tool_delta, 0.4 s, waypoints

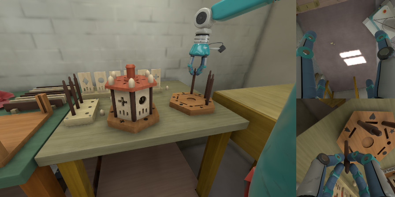R 226 119 562, -2 100 0, -89 -2 -46, 16, tips 0 -12 123, 13 0 123, 0 17 123, -14 0 123. L -546 -83 -157, 0 100 0, 70 1 71, 126, tips 0 73 123, 73 0 123, 0 -73 123, -73 0 123. Base. Head -45 24. Camera 257, 0 42 91, 100 1 0

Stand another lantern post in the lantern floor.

R486546442500500493522t500487500i512500500m500509500r489500500 L500500500 B500500500 E500500
